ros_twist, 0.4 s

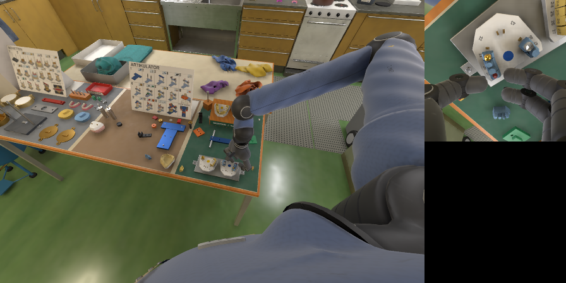R 503 -302 41, 6 -6 -100, 95 32 4, 20, tips 0 -22 159, 15 21 161, -15 20 160. Base. Head -20 52. Camera 127 -34 791, 58 -21 -79, -34 -94 0

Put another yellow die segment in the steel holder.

twist: {linear: {x: 0.020, y: -0.015, z: 0.225}, angular: {x: 0.01, y: 0.00, z: 0.01}}
gripper: {position: 0.055}
thumb: {thumb_x: 0.000, thumb_y: -0.035, thumb_z: 0.015}
index: {index_x: 0.000, index_y: 0.036, index_z: 0.015}
middle: {middle_x: 0.000, middle_y: 0.036, middle_z: 0.015}
cmd_vel: {linear: {x: 0.000, y: 0.000}, angular: {z: 0.000}}
head: {pan: 0.00, tilt: 0.00}
